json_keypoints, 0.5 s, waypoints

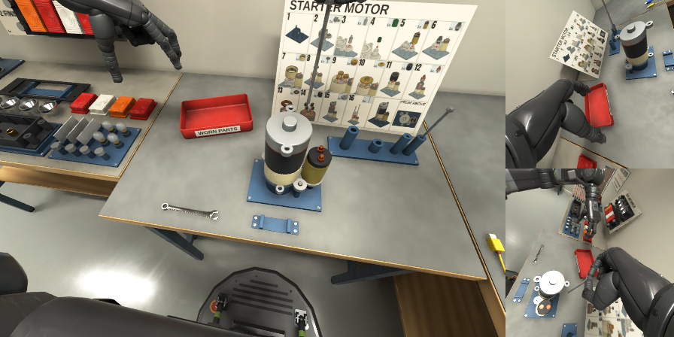R 448 -20 1169, -11 7 -99, 29 96 3, 1, tips 17 34 107, 19 56 109, 6 44 69, -10 41 62, -22 40 56. L 458 278 1064, 0 -1 -100, -57 82 -1, 94, tips 15 8 124, 24 -101 125, 6 -102 125, -10 -41 66, -21 -39 59. Base. Camera 138 15 1269, 53 12 -84, 17 -98 -2
{"right": {"points": [461.5, -27.9, 1288.3, 445.4, -29.7, 1168.9, 451.3, -9.7, 1169.6], "thumb": [17.5, 33.9, 106.6], "index": [18.7, 56.1, 108.7], "middle": [6.3, 43.6, 69.0], "ring": [-10.0, 40.6, 61.7], "little": [-21.8, 40.2, 55.7]}, "left": {"points": [457.8, 278.7, 1183.8, 425.7, 324.8, 1063.4, 490.8, 230.9, 1064.2], "thumb": [14.9, 7.8, 124.2], "index": [24.0, -101.4, 125.4], "middle": [6.1, -101.6, 125.1], "ring": [-9.6, -40.7, 66.1], "little": [-20.9, -39.5, 59.4]}, "base": [0.0, 0.0, 0.000]}

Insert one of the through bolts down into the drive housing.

{"right": {"points": [453.4, -1.8, 1288.1, 437.0, -3.4, 1168.8, 441.2, 16.1, 1169.6], "thumb": [18.2, 38.6, 104.3], "index": [19.5, 51.4, 106.3], "middle": [6.3, 43.6, 68.9], "ring": [-10.2, 40.0, 62.3], "little": [-21.4, 39.7, 56.0]}, "left": {"points": [457.6, 278.2, 1184.2, 425.4, 324.4, 1063.8, 490.5, 230.4, 1064.6], "thumb": [14.9, 7.7, 124.3], "index": [23.9, -100.9, 125.3], "middle": [6.1, -101.8, 125.1], "ring": [-9.6, -40.8, 66.2], "little": [-20.7, -39.5, 59.4]}, "base": [0.1, 0.0, 0.000]}
